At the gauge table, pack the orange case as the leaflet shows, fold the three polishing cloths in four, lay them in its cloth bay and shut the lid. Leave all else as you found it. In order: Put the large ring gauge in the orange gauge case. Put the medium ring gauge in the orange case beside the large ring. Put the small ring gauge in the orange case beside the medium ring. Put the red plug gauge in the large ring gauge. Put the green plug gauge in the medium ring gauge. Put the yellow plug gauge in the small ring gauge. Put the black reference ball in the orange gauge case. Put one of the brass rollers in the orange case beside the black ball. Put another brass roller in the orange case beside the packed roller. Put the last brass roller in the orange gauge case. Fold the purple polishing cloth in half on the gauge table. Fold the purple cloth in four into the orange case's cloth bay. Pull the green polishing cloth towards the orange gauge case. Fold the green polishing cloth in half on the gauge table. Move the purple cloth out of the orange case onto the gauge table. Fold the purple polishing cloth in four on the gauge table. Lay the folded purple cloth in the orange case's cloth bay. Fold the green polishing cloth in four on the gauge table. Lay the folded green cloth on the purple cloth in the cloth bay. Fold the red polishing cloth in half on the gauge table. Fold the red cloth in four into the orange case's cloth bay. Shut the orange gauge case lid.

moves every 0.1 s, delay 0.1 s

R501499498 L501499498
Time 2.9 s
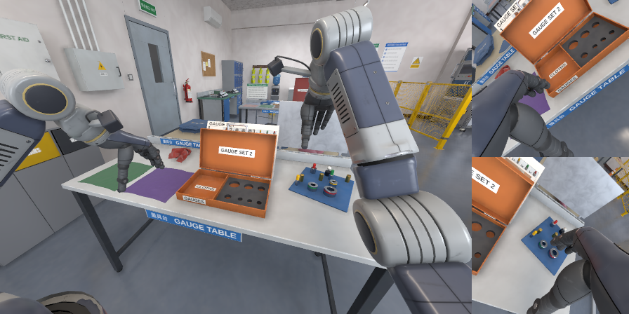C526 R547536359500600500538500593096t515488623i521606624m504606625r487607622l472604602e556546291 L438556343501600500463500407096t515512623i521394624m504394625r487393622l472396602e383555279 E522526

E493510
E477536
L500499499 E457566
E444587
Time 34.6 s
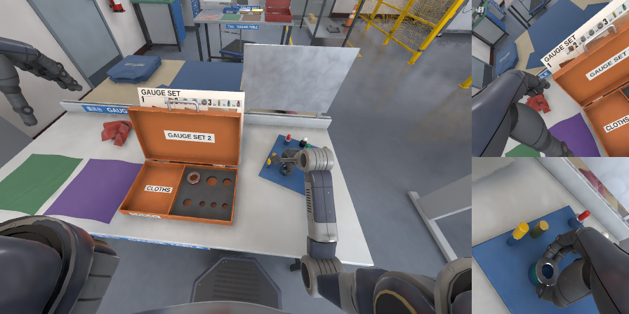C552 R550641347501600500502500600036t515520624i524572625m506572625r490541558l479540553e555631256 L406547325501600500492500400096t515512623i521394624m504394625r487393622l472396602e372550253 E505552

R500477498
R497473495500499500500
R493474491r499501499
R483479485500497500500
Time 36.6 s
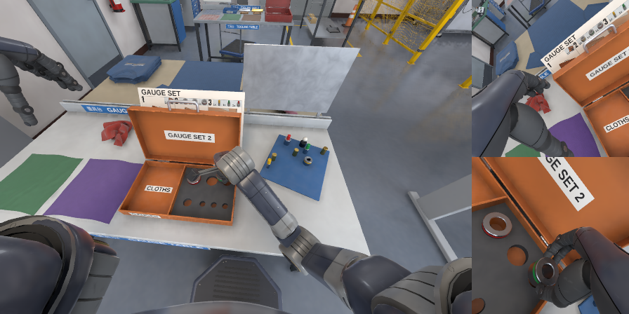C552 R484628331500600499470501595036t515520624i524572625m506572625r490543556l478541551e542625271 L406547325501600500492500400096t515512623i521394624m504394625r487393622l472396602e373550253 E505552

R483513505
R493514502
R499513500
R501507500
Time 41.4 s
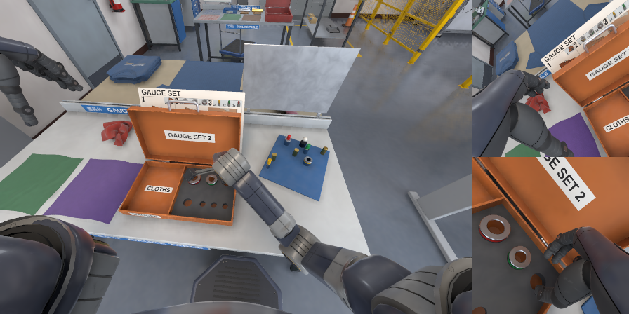C552 R490628331500600500479499598043t515518625i524575625m506575625r490540566l479539559e544626269 L406547325501600500492500400096t515512623i521394624m504394625r487393622l472396602e373550253 E505552

R543496493499511499500
R542497497500512499500
R542498500500512500500
R543498501500512500500
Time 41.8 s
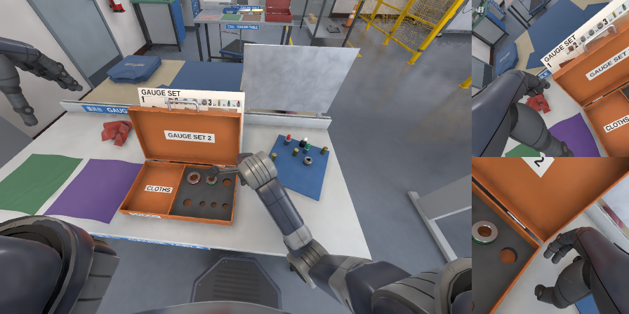C552 R506627329500600500494500600043t515518625i524575625m506575625r490540566l479539559e548628264 L406547325501600500492500400096t515512623i521394624m504394625r487393622l472396602e373550253 E505552

R544498504500513499500
R544498506500513499500
R544499507500513500500
R544499509500513500500
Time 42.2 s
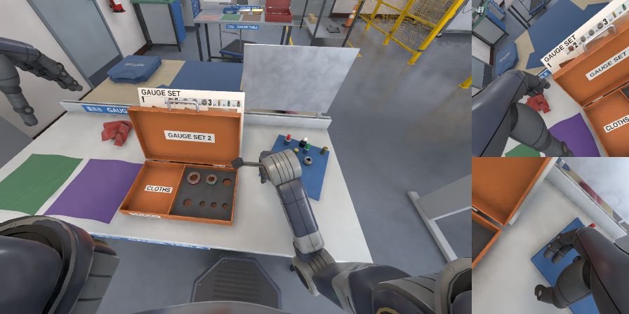C552 R525626332500600500514500599043t515518625i524575625m506575625r490540566l479539559e551630260 L406547325501600500492500400096t515512623i521394624m504394625r487393622l472396602e373550253 E505552

R543499510500513500500
R541499511500513500500
R540499512500512499500
R539499513500511499500
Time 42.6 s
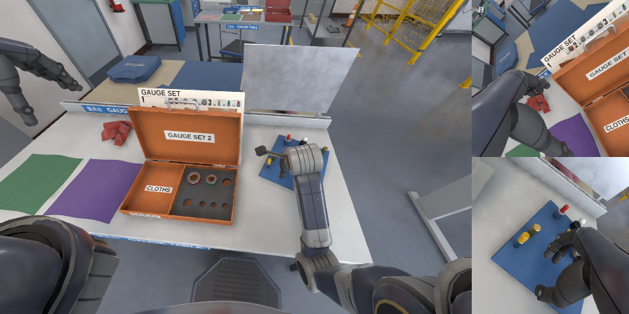C552 R544626337500600499533501594043t515518625i524575625m506575625r490540566l479539559e553630260 L406547325501600500492500400096t515512623i521394624m504394625r487393622l472396602e372550253 E505552

R539501517500512500500
R540502522501513500500
R541504525501512500500
R540506527500512500500
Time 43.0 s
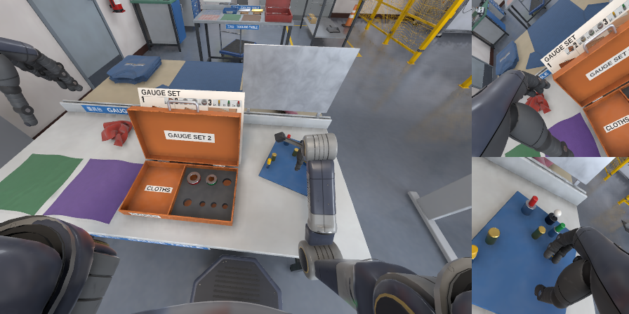C552 R561627346500600499550501587043t515518625i524575625m506575625r490540566l479539559e555628265 L406547325501600500492500400096t515512623i521394624m504394625r487393622l472396602e372550253 E505552

R535508526500510499500
R527510522501507499500
R519515516501505500500
R511520509
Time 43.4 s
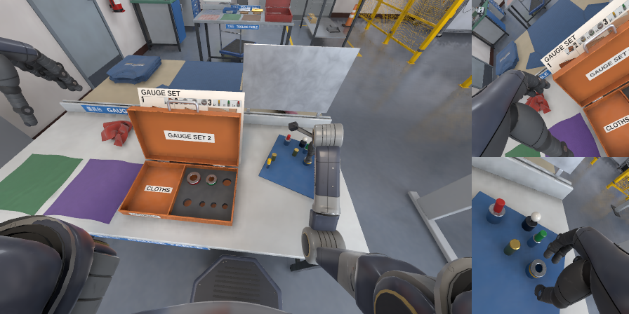C552 R575631356500600499561501579043t515518625i524575625m506575625r490540566l479539559e557625272 L406547325501600500492500400096t515512623i521394624m504394625r487393622l472396602e372550253 E505552

R505522504
R502520501
R501514500
hold
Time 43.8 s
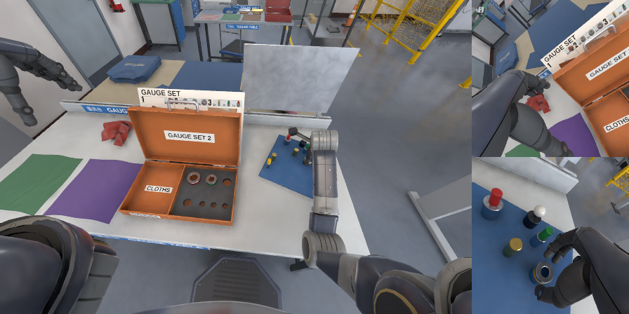C552 R577640359500600499562501578043t515518625i524575625m506575625r490540566l479539559e557626270 L406547325501600500492500400096t515512623i521394624m504394625r487393622l472396602e372550253 E505552

R500501499
hold
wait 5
R500500499t500509500i499491500m500492500
Rt500512500i499488500m500488500
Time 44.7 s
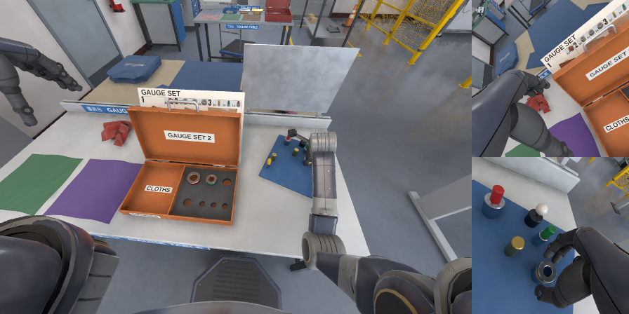C552 R577641359500600499562500578042t515518625i524575625m506575625r490540566l479539559e557626269 L406547325501600500492500400096t515512623i521394624m504394625r487393622l472396602e372550253 E505552

R501500499t500512500i500487500m500488500
Rt500503500i500499500m500498500
Rt500508497i499498498m500499498r500500499l500500499
Rt501516495i499495497m500497497r500500497l500500497
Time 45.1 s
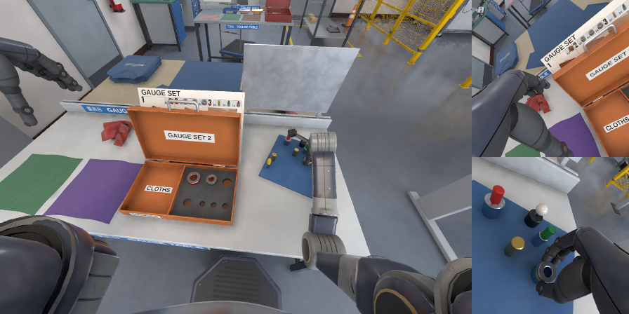C552 R577641359500600500562500578029t515524625i524567626m506567626r490540566l479539559e557626269 L406547325501600500492500400096t515512623i521394624m504394625r487393622l472396602e372550253 E505552

Rt502519494i499492497m500493496l501500497
Rt502517495i499491498r500500497l501501497
Ri498490498m500491497r500500497l501501497
hold
Rr500500497l500500498
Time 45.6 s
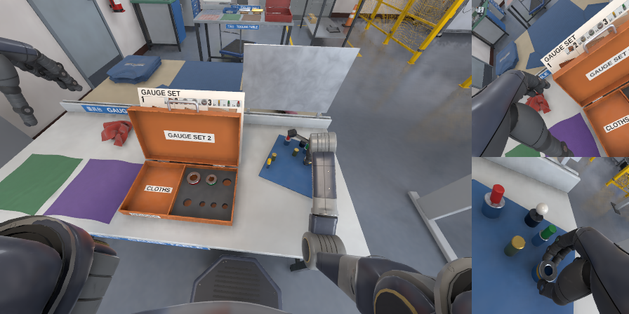C552 R577641359500600499562500578026t515526624i524568625m506568625r490540562l479540556e557626269 L406547325501600500492500400096t515512623i521394624m504394625r487393622l472396602e372550253 E505552

Rt501517496r500501497l500500498
hold
hold
R500488498t502518495r500501498l500501498
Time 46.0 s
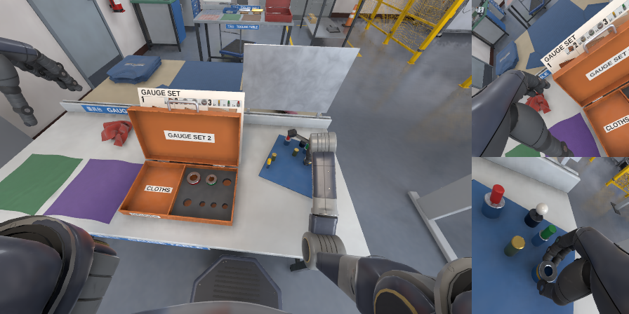C552 R577641359500600499562500578027t515526624i523567625m506567625r490540558l479540553e557626269 L406547325501600500492500400096t515512623i521394624m504394625r487393622l472396602e372550253 E505552

R499478497
R497474494
R493475491500499500500r499501499l500501499
R486481485500496500500
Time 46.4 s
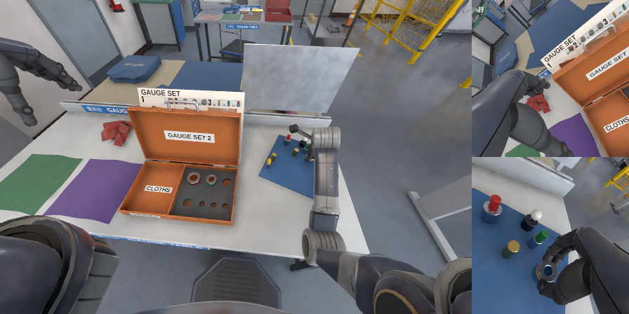C552 R576632357500600500562500579027t515526624i523567625m506567625r490541557l478541551e557625272 L406547325501600500492500400096t515512623i521394624m504394625r487393622l472396602e372550253 E505552

R479486480500494500500
R472490475500491500500
R467492472500489500500
R463494472500489500500
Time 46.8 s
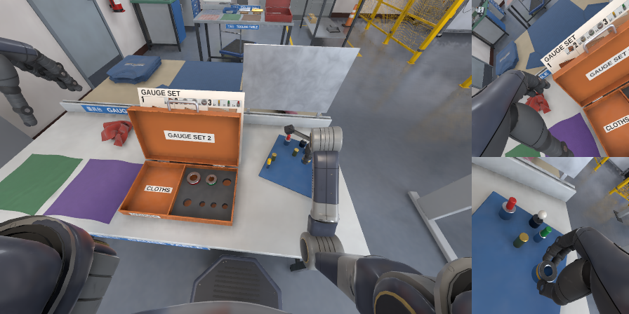C552 R567627349500600500555500584027t515526624i523567625m506567625r490542556l478542551e556627268 L406547325501600500492500400096t515512623i521394624m504394625r487393622l472396602e372550253 E505552

R462495474500488501500
R463497478500488501500
R464499483500489500500
R464499486500489500500
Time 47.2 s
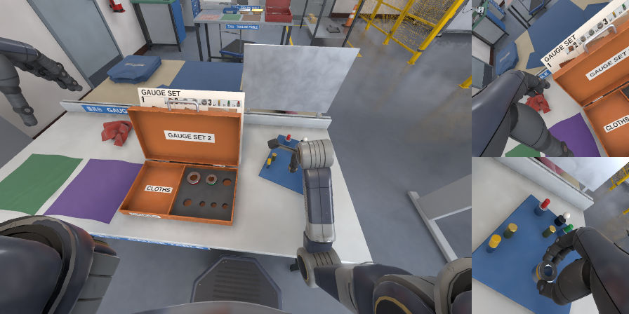C552 R550625339500600501539499592027t515526624i523567625m506567625r490542556l478542551e553629261 L406547325501600500492500400096t515512623i521394624m504394625r487393622l472396602e372550253 E505552

R464499488499489500500
R464500490499489501500
R463500491500489501500
R462500492500489500500
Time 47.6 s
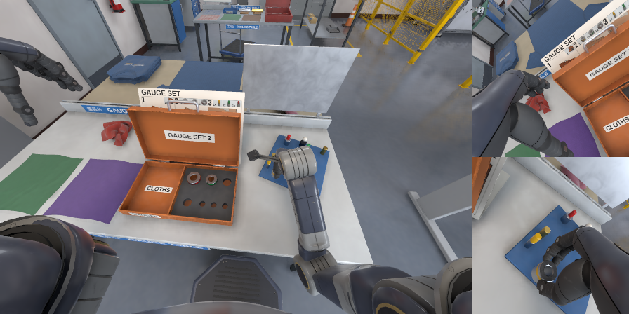C552 R532625333500600500521500598027t515526624i523567625m506567625r490542556l478542551e551630259 L406547325501600500492500400096t515512623i521394624m504394625r487393622l472396602e373550253 E505552

R461500493500489500500
R461501495500490501500
R461501497500491501500
R462501499500492500500e495495514
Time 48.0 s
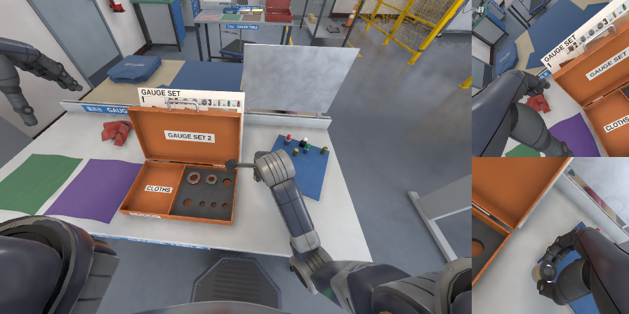C552 R516626331500600500506500600026t515526624i523567625m506567625r490542556l478542551e549629261 L406547325501600500492500400096t515512623i521394624m504394625r487393622l472396602e373550253 E505552

R462502501500493500500e493494516
R461505504500495501500
R461508504500496501500
R472512503501497500500
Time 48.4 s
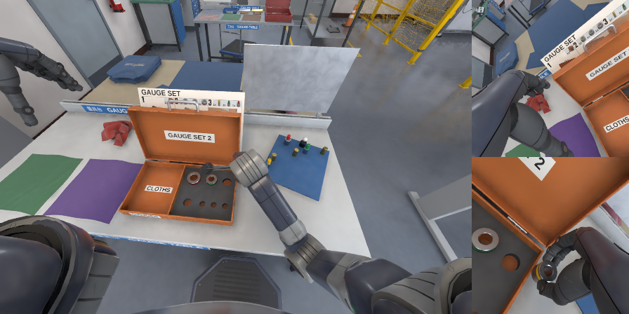C552 R498628332500600500496500600026t515526624i523567625m506567625r490542556l478542551e545627267 L406547325501600500492500400096t515512623i521394624m504394625r487393622l472396602e373550253 E505552

R485515502
R494516500500500501500
R499514500
R501507500
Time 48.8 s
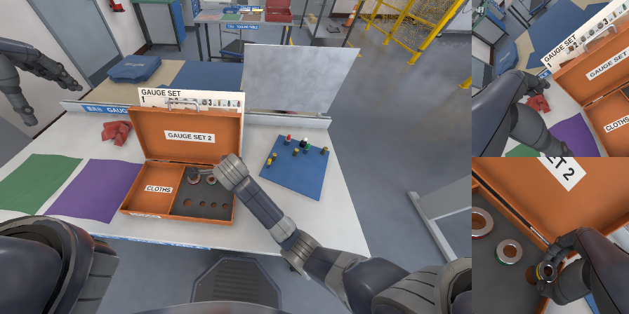C552 R490634333501600500493500600026t515526624i523567625m506567625r490542556l478542551e544627267 L406547325501600500492500400096t515512623i521394624m504394625r487393622l472396602e373550253 E505552

hold
R501499499
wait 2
R501500499
R500502499
